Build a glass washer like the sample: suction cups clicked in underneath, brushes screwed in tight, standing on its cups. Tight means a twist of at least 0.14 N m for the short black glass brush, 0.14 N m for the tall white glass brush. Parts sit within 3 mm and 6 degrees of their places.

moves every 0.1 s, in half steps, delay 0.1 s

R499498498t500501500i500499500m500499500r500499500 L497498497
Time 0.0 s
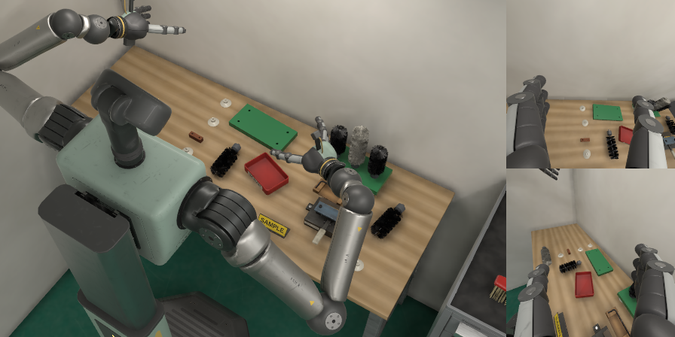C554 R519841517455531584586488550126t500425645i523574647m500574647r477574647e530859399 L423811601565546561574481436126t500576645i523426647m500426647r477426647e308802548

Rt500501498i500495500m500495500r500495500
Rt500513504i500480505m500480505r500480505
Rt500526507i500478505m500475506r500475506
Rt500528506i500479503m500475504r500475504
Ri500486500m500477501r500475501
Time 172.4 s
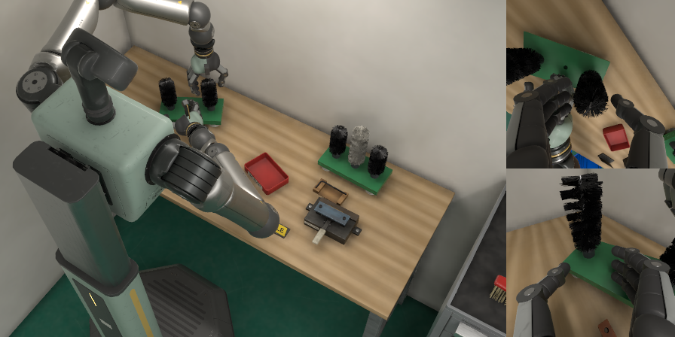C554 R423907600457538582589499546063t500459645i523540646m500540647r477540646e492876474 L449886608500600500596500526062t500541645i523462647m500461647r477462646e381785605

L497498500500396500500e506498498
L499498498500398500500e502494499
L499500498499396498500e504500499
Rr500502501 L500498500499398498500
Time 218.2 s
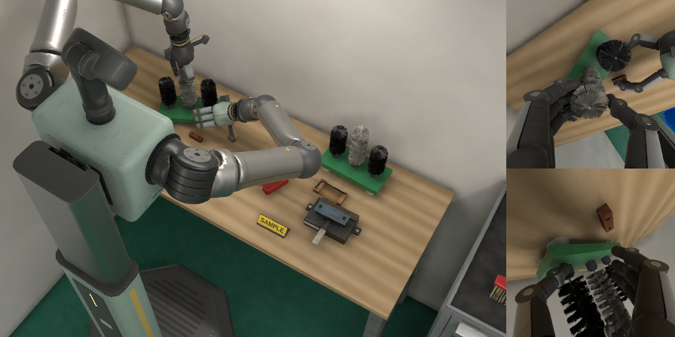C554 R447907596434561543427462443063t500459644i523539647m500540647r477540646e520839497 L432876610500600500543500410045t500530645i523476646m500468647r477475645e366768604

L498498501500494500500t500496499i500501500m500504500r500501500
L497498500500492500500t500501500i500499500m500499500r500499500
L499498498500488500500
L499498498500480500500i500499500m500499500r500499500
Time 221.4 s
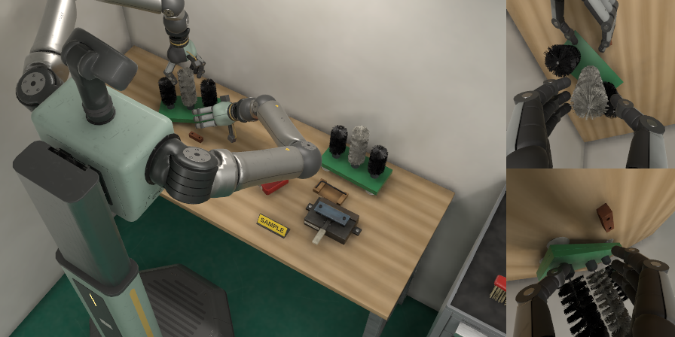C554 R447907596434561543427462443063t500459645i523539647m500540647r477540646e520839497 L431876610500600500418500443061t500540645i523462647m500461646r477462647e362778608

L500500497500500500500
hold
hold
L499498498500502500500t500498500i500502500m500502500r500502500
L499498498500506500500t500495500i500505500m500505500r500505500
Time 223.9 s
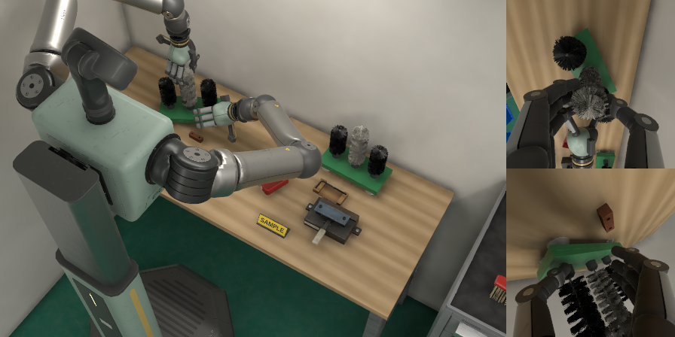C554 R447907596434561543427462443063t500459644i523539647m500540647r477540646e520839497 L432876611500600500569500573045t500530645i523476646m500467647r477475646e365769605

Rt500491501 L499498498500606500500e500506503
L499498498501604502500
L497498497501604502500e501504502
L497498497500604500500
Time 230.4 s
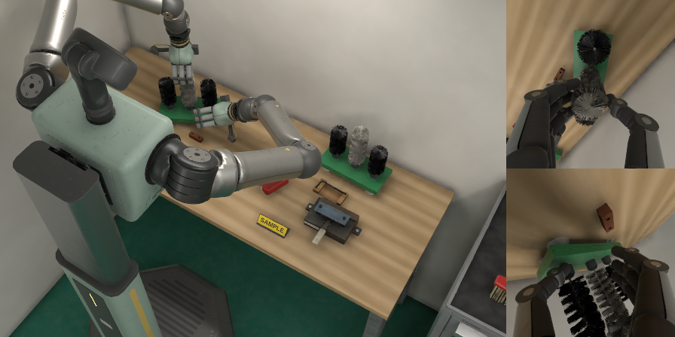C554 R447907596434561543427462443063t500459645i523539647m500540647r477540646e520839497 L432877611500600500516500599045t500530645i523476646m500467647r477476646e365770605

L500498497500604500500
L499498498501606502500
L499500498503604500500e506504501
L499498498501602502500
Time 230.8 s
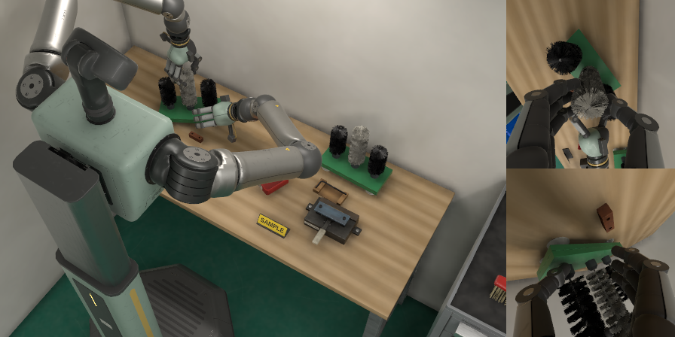C554 R447907596434561543427462443063t500459645i523539647m500540647r477540646e520839497 L432877611500600500581500558046t500530645i523476646m500467647r477476646e366769604

L499498498500604500500e501504502
L499500498500604500500e501504502
L497498497500606500500
L497498497503604500500e501504502
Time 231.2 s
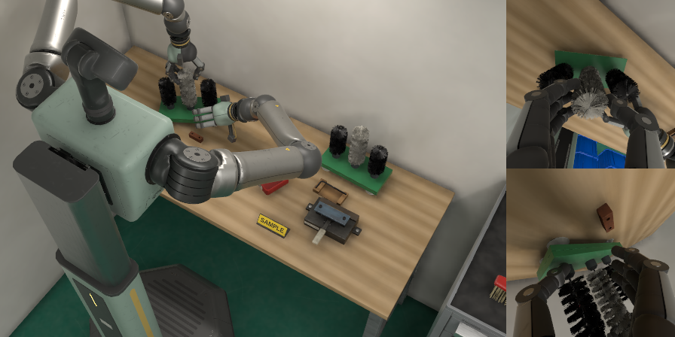C554 R447907596434561543427462443063t500459645i523539647m500540647r477540646e520839497 L432877610500600499599500484045t500530645i523476646m500467647r477476646e365770605

L497500500503600500500
L497498500500590500500
L497498500500576500500e501506502
L497500500500560500500
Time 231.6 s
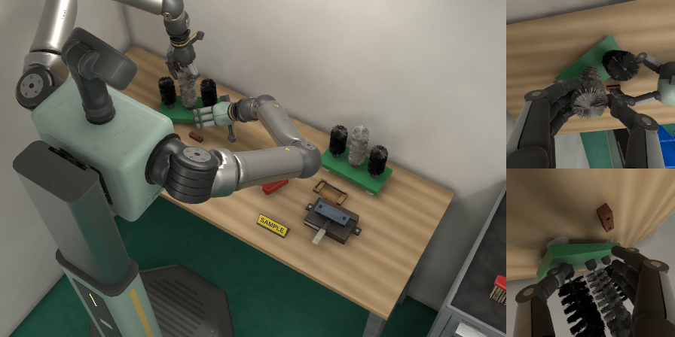C554 R447907596434561543427462443063t500459645i523539647m500540647r477540646e520839497 L432877610500600500565500424046t500530645i523476646m500467647r477476646e365769604

Rt500491501 L497500497500546500500
L500500497500526500500i500507498
hold
hold
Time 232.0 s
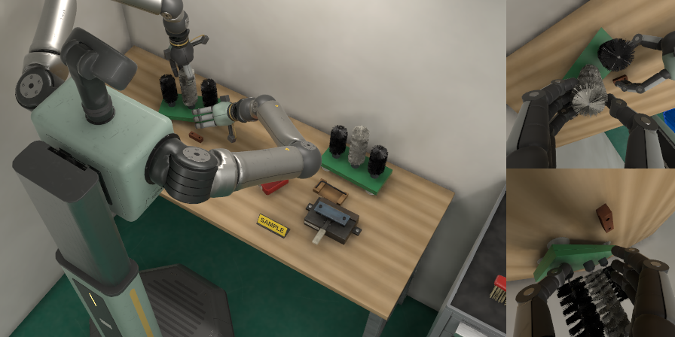C554 R447907596434562543427462443063t500460645i523539647m500540647r477540646e520839497 L431877611500600500543500410045t500529645i523472647m500467647r477478646e365769605

hold
Lt500493499i500506499m500509499
Rt500490501 Lt500499500i500501500m500502500
Lt500501500i500499500m500499500r500499500
L500500497500502500500
R502504496 L500498497t500501500i500499500r500498500
R502494496 L500496497t500501500m500500499r500498500
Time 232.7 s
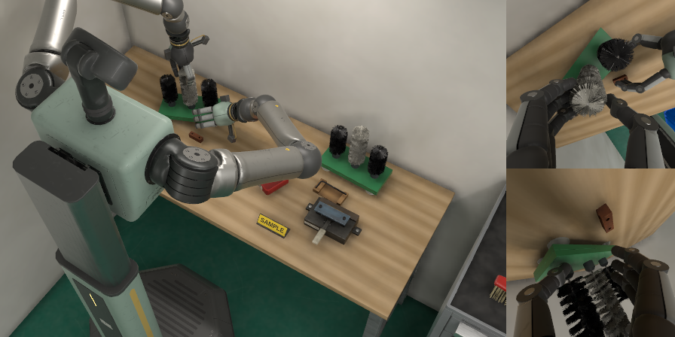C554 R447907596434562543427462443063t500459645i523539647m500540647r477540646e520839497 L432877611500600500542500409049t500530645i523470647m500464648r477477646e365769605

R500490497 L500490497t500504500i500496500m500497500r500495500
R502484496 L499480496t500508500i500492500m500493500r500488501
R504472486t500497499 L496464495t500510500i500489500m500491499r500485501
R505462472t500504499 L493448495i500493500m500495499
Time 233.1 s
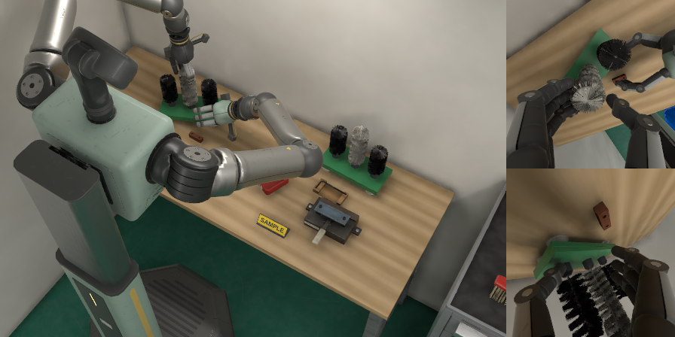C554 R448905596434562542427461444071t500451646i523539647m500540647r477540646e521838497 L432874610500600500542500409058t500535645i523465647m500459647r477469646e365768604

R499452454t500507499 L489428493m500499499
R491448440 L481416490t500503500m500502500
R481454430 L463418484m500503500
R473466429 L452430480m500503500
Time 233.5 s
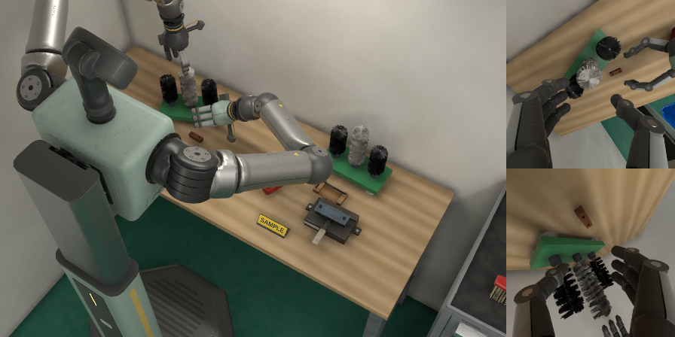C554 R447895585434562542427461444066t500456645i523539647m500540647r477540646e526834489 L429858609501600500542500409066t500541645i523460647m500457646r477461647e359761602

R474484446e514494470 L455452483
R483500467t500501500 L466474487
R493504485 L482490494498500501500
hold
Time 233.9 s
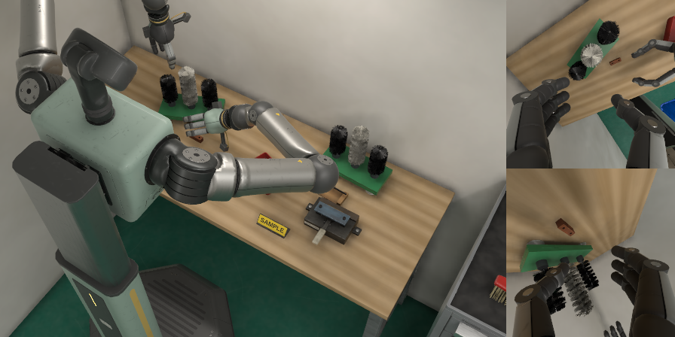C554 R443892575434562542427461444065t500458645i523539647m500540647r477540646e530833482 L420849606501600501542500409064t500541645i523460647m500459646r477461647e349756599

hold
hold
hold
hold
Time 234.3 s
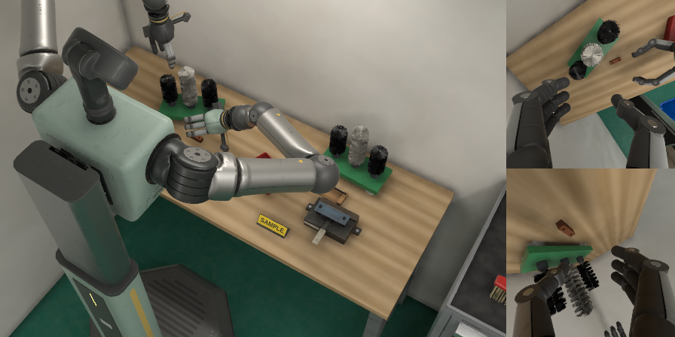C554 R443892575434562542427461444065t500458645i523539647m500540647r477540646e530833482 L420849606500600500542500409064t500541645i523460647m500459646r477461647e348756599

hold
L497500497
hold
hold
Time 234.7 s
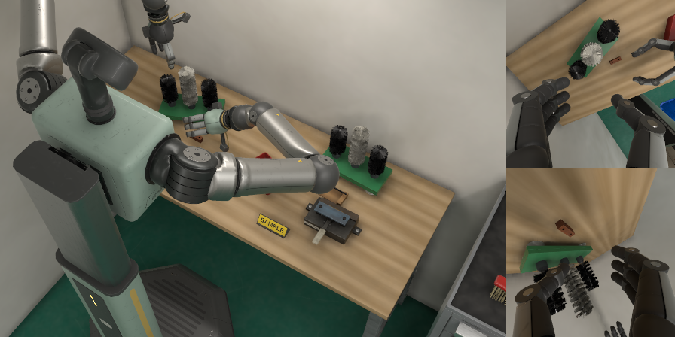C554 R443892575434562542427461444064t500458645i523539647m500540647r477540646e530833482 L420850606500600500542500409064t500541645i523460647m500459646r477461647e348756599

hold
hold
hold
hold
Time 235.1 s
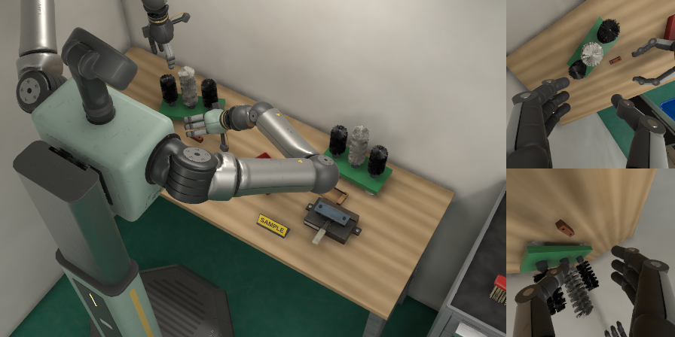C554 R443892575434562542427461444064t500458645i523539647m500540647r477540646e530833482 L420850606500600500542500409064t500541645i523460647m500459646r477461647e348756599

done
